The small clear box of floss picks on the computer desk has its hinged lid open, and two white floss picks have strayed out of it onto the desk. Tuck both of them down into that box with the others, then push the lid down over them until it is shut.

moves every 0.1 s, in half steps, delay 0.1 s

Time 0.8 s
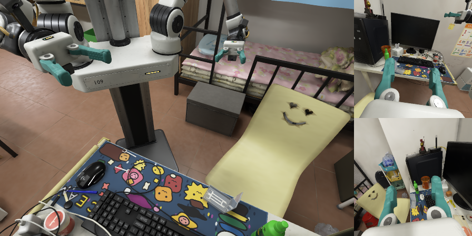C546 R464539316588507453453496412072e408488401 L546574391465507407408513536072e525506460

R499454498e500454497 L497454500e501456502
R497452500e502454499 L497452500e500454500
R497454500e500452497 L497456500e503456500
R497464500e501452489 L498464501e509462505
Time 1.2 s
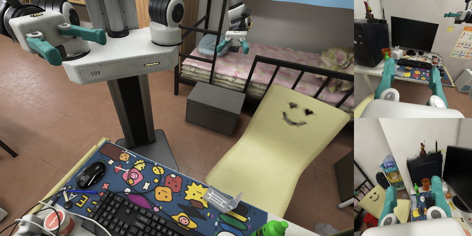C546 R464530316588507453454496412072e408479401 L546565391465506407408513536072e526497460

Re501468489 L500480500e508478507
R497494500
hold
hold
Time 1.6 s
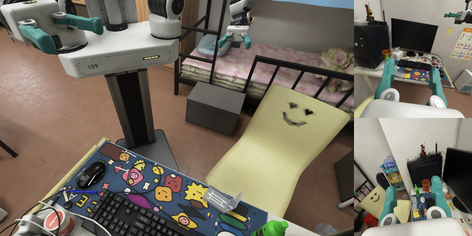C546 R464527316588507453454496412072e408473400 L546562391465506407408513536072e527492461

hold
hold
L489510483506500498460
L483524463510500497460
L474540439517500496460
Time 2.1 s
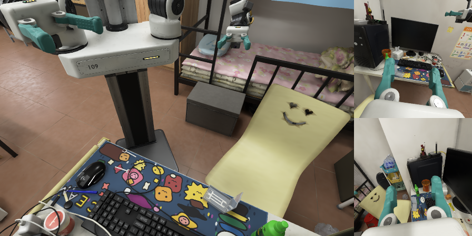C546 R464526316588507453454496412072e408473400 L545563389465508407408513536072e527492460

L470550424522498495500
L466560414527498491460
L463564409529498492472
L461564408529498492500
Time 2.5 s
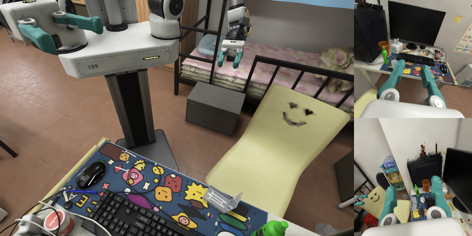C546 R464526316588507453454496412072e408473400 L540573375466522409408511537032e532494456

L461564408529498492500
L463564409529498492500e553540457
L460566412529498492500e557556462
L452568415529498492500e567604494
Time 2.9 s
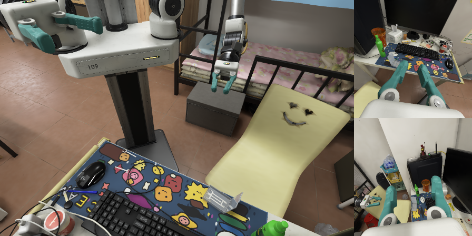C546 R464526316588507453453496412072e408473400 L533586357467540414408508539020e542499447

L442570421529498492500e573668523
L436566431529498492500e561710528
L431564440528496490500e542692489
L423562452528496490500e525634441
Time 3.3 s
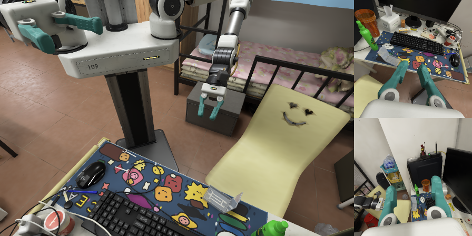C546 R464526316588507453454496412072e408473400 L522599342470557423409505540020e555527448

L412564461528494490500e517586407
L405562474528494490500e508568398
L397558488528496490500e499560398
L393554501527496491500e492538388
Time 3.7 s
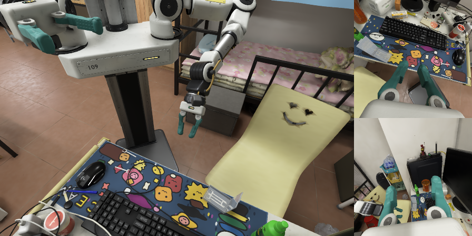C546 R464527316588507453453496412072e408473400 L505612336476572435408504538020e558547434

L393552514528496493500e485504373
L393548520527496491500e475484361
L394548524528498490500e455478352
L394546524527498491500e437474353
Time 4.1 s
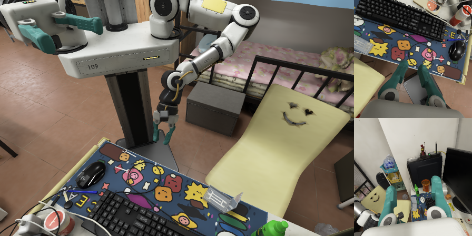C546 R464527316588507453453496412072e408473400 L485622338481583448407502537020e555551411

L392548528528498493500e419470355
L396550527528496493500e399470363
L400552526527496491500e385474377
L415548519521498494500e391484406
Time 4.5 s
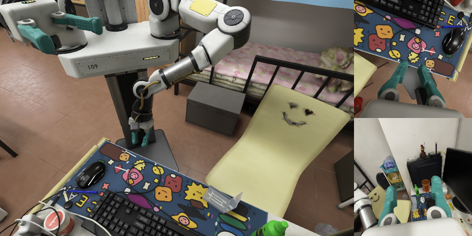C546 R464527316588507453453496412072e408473400 L465632343487592463406500535020e541546384

L426546516513500497500e399492430
L440548512507500499500e416496450
L452550508e419502460
L468552502e433506472
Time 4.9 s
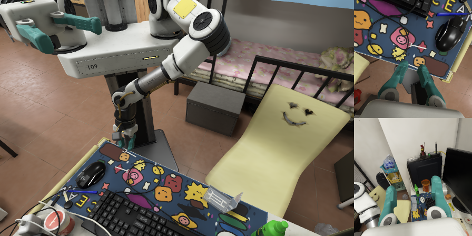C546 R464526316588507453453496412072e408473400 L452642346490595471406500534020e521545369

L484546500e452506482
L494528499e475504492
Le486500496
L501500502
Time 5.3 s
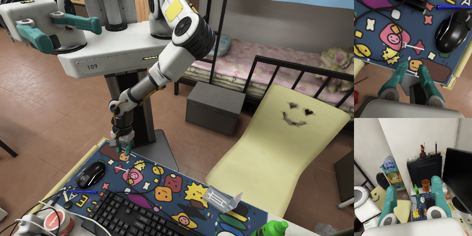C546 R463526315588507453454496412072e408473400 L449650345490595471406500534020e511546365

hold
hold
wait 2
L500496503
hold
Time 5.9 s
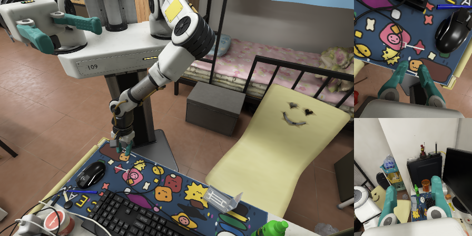C546 R464526316588507453454496412072e408473400 L449650345489595471406500534020e510545364

hold
hold
L497514497512500496500e470494491
L494528489524498491500e438488483
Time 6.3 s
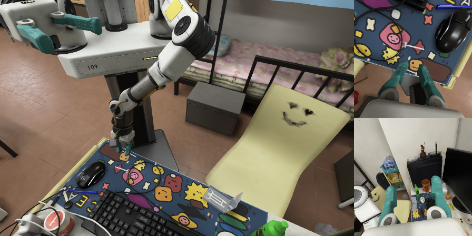C546 R464526316588507453454496412072e408473400 L449650346490595472406500534020e510545364

L488536482531498488500e428500484
L485534481532496489500
L489530486529498492500
L492526493523498494500
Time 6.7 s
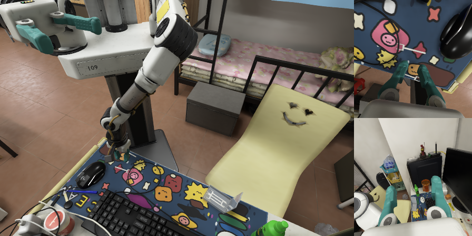C546 R463526315588507453454496412072e408474401 L447657342497600491406500533020e499546362

L495526497515500496500e473526501
L496528498e470518501
L497526497e476510502
L499520498
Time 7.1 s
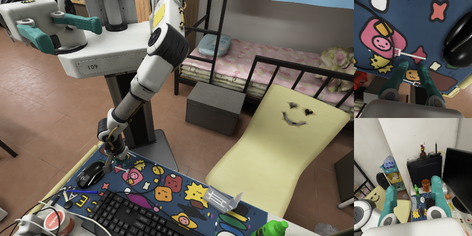C546 R464526316588507453454496412072e408473400 L446662341500600500405500533020e494551362

L500510500
R503498503
hold
hold
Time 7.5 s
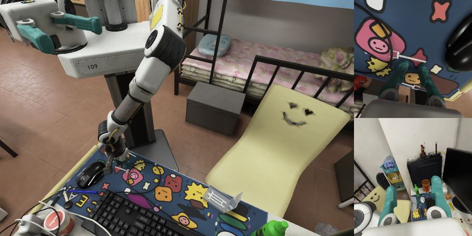C546 R464527316588507453454496412072e408473400 L445664341500600500405500533020e492553363

hold
L499504496
L497504487
L495504478
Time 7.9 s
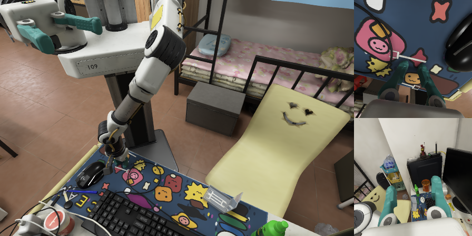C546 R464526316588507453454496412072e408473400 L445664340500600500406500533020e492553363

L493504475500498500500
L490504469
L490504472
L491506473
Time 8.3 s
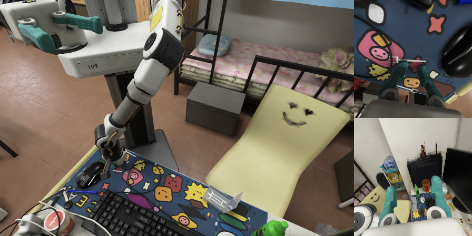C546 R464526316588507453454496412072e408473400 L444664336500600500405500532020e491555363

L492504478
L495504481e483506501
L495504484e483502501
hold
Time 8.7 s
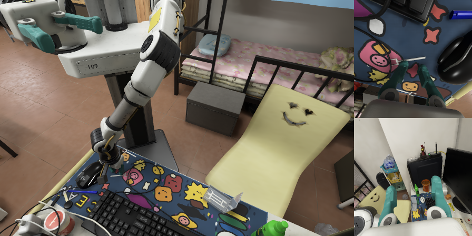C546 R464526316588507453454496412072e408473400 L443664333500600500405500532020e489556363

hold
hold
hold
L500482500
L503462507497502500500
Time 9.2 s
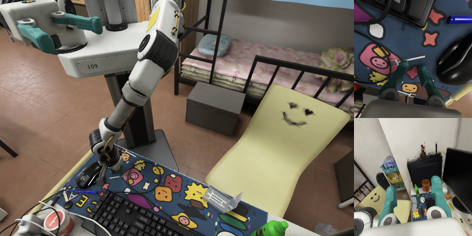C546 R464526316588507453454496412072e408473400 L442664332500600500405500532020e487556363

L518452535488508504500
L534460565478514508500
L545472587475520510500e523412497
L547480593475520510500e535440502
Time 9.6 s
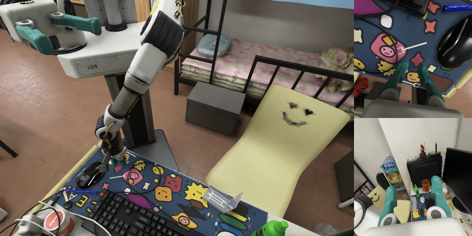C546 R464527315588507453454496411072e408473400 L446656338497599490407501537020e491544361

L542484587479520512500e559476506
Re500500497 L536486574480516514500e577500510
L525488557483514511500e573512511
Re501494494 L518490545486510509500e560516511
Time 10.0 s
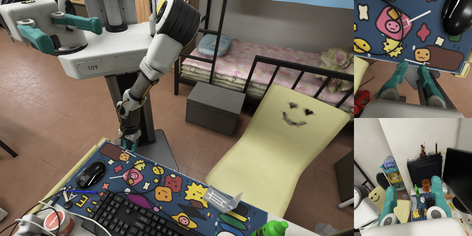C546 R464526315588507453454496411072e408474401 L454653353488597477412500548020e500536362

L510494528
hold
hold
hold
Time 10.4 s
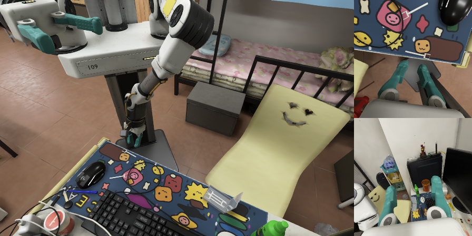C546 R464526316588507453454496412072e408473400 L456652358484595474414500551020e508538364

hold
L500512500511500494500
L499522498520500486500
L495530497527498483500
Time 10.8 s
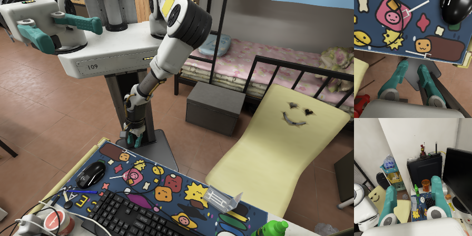C546 R464526316588507453454496412072e408473400 L456654358486596477414500551020e507538363

L492528496529498482500
L493524498527498486500
L495520497521498488500
L499520498515498493500
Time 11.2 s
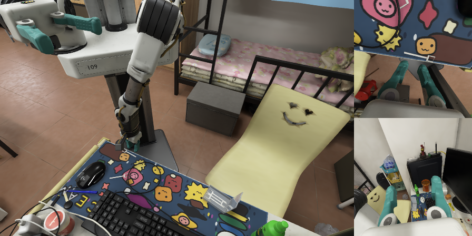C546 R463527315588507453454496412072e408473400 L455659357497600495414500550020e489535362

L500522503
L500520503503500497500
L500518503
L501510502
